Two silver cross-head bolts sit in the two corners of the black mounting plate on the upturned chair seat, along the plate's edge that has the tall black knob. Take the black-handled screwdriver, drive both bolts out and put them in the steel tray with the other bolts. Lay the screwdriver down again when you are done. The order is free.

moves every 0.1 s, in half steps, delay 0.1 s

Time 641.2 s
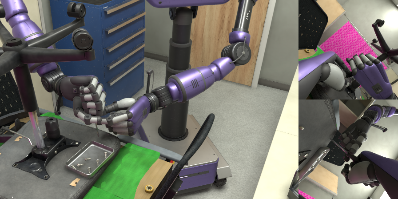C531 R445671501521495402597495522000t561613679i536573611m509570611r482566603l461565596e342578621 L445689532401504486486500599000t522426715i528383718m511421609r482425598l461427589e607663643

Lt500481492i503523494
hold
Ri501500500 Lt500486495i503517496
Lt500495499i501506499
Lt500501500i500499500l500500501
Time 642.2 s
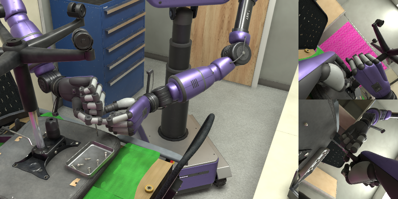C531 R445671500522495403597495522000t561613679i536573611m509570612r482566603l461565596e342578621 L445689532401503487487500599006t522431715i528377718m511421609r482425598l461427589e607663643

Lt503519502i499495501m500502514r500503510l501502506
Lt502511501i499501501m500500510r500501506l502504506
R500496504500498500500 Li500504500m500499507r500500504l502504506
Li500506500r500500504l501501507
Lt501501501i500506500m500500503r500500504l501500503
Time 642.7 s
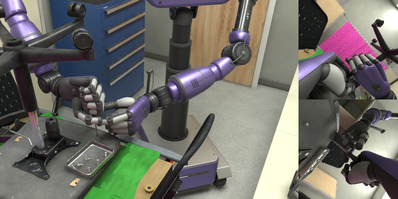C531 R446671501523495403597495523000t561613679i536573611m509570612r482566603l461565596e342578621 L445689532401503487487500599028t525453717i527373719m511424628r483430609l463433600e607663642

Li500507500r500500504l501499503
R501498502 Li500506500r500500504
Li499504500
Li499503500
Li499503500
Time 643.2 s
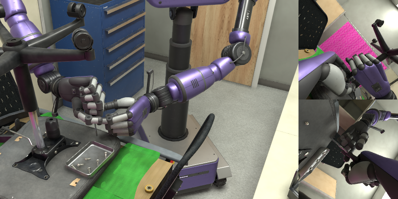C531 R446671500523495403597495523000t561613679i536573611m509570612r482566603l461565596e342578621 L445689532401503487487500599026t526454718i527380720m511424629r483430615l463432604e607663642

hold
Li500503499
Li500503499
Li500503499
L510494506
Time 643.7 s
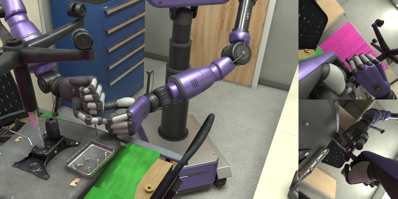C531 R446671500523495403597495523000t561613679i536573611m509570612r482566603l461565596e342578621 L445689532401503487487500599025t526454718i526382719m511424630r483430616l463431604e607663642

L522492507m499500501
Ri500501499 L540492508e545494483
L551490511i500501500e564486471
R499496503 L558490510i501500500e567486473
R500494504 L553490510i501499500m499499500e560490481
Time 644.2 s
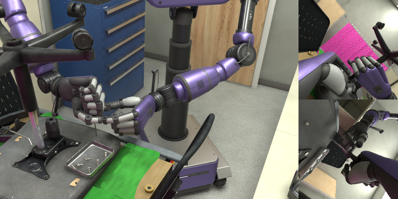C531 R446671500523495403597495523000t561614679i536574611m509570612r482566603l461565596e342578621 L454689533401504486486500599024t526454718i527383719m510424630r483430616l463431604e620664643

R500492504 L541490505497502499500e543490484
R499492503500502500500 L527494499494502494500m499500500
R491490500500508500500 L511500492491500487500m499500500
R482492500498514501500 L500506487488498482500
R478492501498518501500 L496510480485498476500i501500500m499500500
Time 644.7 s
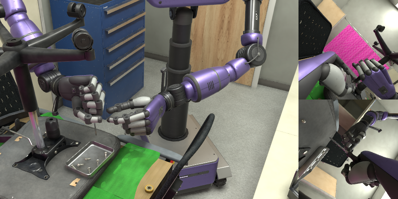C531 R444669500519495402598495519000t561614679i536574611m509570612r482566603l461565596e342576621 L463690531402511485485505599025t526454718i528382719m509424630r483430616l463431604e626663640

R475496500498520501500i500499500 L498514474482498471500m498500500
R474496498498524501500 L501514468481496469500e487468464
R470496498499526503500 L504516466482496466500i501500500m498500500e486464460
R467494502499528503500 L506514465481496465500i501500501
R464494501496532502500 L506510465481496465500i501499501m498500500e486458457
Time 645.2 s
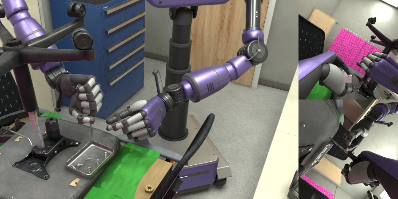C531 R435669499498494400600498498000t561613679i536573611m509570612r482566603l461565596e342575621 L463697522408534478486525596025t526454718i531382719m507424630r483430616l463431604e624654631

R462496502496534502500 L509510461481494465500i501500500e482466466
R461496503496534502500 L512508459481494465500e481476476
R462494505496536502500 L513504461481496465500i501500500m499500500e478478480
R463496504496536502500i500501500 L516502462481496465500m498500500e478480484
R464498505496536502500 L520502460479496466500e476482488
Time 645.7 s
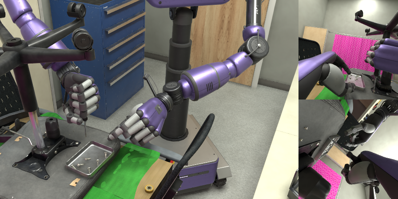C531 R423667499468491406595499468000t561613679i536573611m509570612r482566603l461565596e342583622 L467701511424556467494546589025t526454718i533382720m506424630r483430616l463431604e621648624

R465498507496536502500 L520502457480494467500e473486492
R467496511497536504500 L520500457480494467500i500500499m499500500e470488491
R469496510498534501500e519576501 L520500460480494467500e469492496
R472496508498530501500i500500499e521574500 L524498460480494467500i500499500m498500500e468486492
R477496508496528502500e523576501 L524498460480494467500i500499500e468478487
